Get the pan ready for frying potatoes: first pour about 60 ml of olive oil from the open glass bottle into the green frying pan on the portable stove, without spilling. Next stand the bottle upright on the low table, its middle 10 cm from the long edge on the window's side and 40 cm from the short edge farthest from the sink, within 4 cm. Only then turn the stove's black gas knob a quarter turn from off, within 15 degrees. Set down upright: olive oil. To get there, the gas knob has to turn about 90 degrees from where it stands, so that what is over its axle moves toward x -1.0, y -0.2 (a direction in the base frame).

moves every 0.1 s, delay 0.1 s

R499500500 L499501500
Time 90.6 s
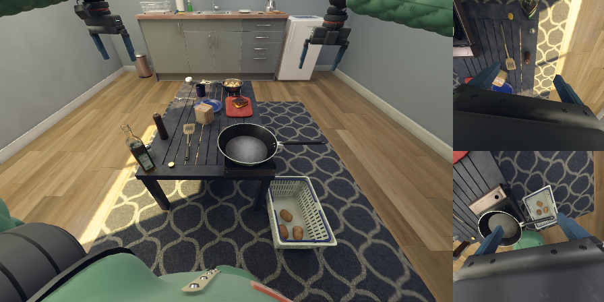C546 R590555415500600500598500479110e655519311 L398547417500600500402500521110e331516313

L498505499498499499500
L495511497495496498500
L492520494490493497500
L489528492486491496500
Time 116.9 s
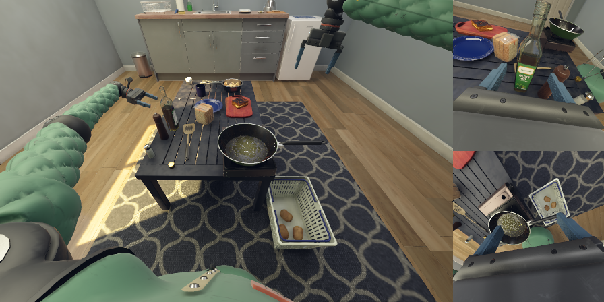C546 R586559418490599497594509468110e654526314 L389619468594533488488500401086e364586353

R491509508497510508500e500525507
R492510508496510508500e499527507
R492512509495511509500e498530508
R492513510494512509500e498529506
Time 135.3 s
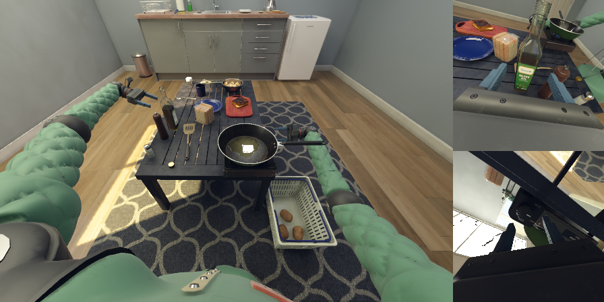C546 R575655434400500495503571429057e610641314 L389619468594533488488500401086e364586353

hold
hold
L499501500
hold
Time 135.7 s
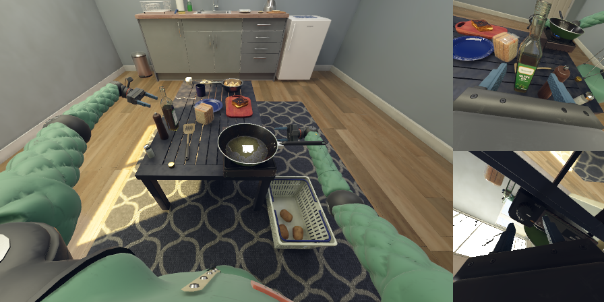C546 R575655434400500495503571429057e610641314 L389619468594533488488500401086e364586353

hold
hold
hold
hold
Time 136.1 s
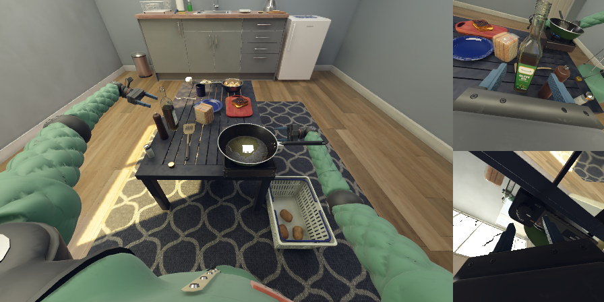C546 R575655434400500495503571429057e610641314 L389619468594533488488500401086e364586353

hold
hold
hold
hold
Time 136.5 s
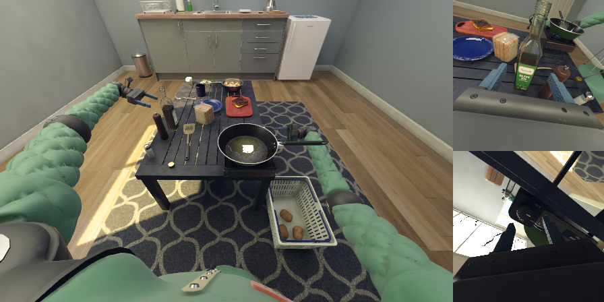C546 R575655434400500495503571429057e610641314 L389619468594533488488500401086e364586353

hold
hold
hold
hold
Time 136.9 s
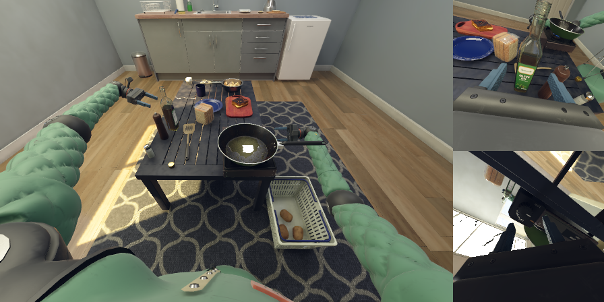C546 R575655434400500495503571429057e610641314 L389619468594533488488500401086e364586353

hold
hold
hold
hold
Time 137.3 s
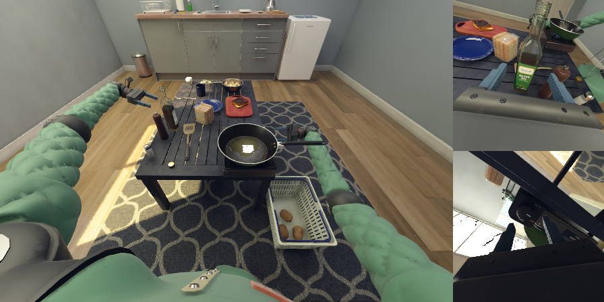C546 R575655434400500495503571429057e610641314 L389619468594533488488500401086e364586353

hold
hold
hold
hold
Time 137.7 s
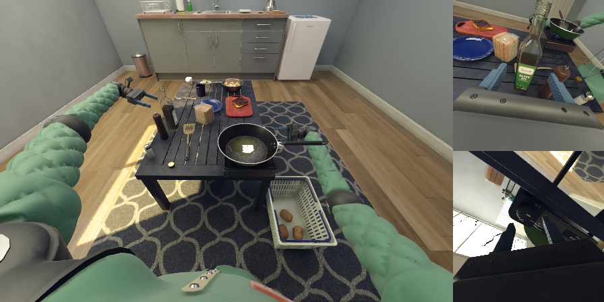C546 R575655434400500495503571429057e610641314 L389619468594533488488500401086e364586353

hold
hold
hold
hold
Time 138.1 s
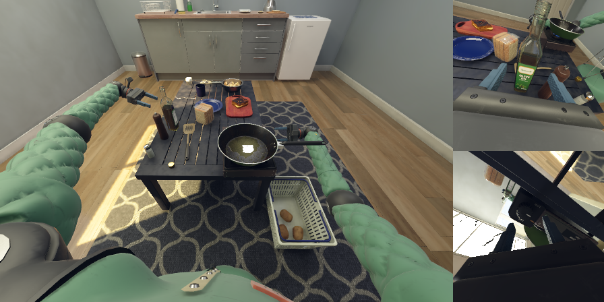C546 R575655434400500495503571429057e610641314 L389619468594533488488500401086e364586353

hold
hold
hold
hold
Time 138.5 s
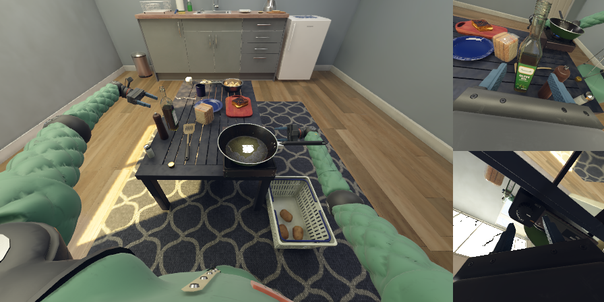C546 R575655434400500495503571429057e610641314 L389619468594533488488500401086e364586353

hold
hold
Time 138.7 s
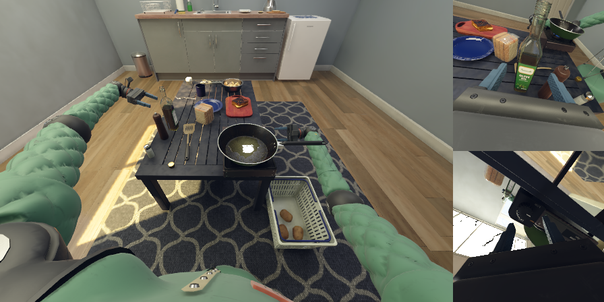C546 R575655434400500495503571429057e610641314 L389619468594533488488500401086e364586353

hold
hold
hold
hold
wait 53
done
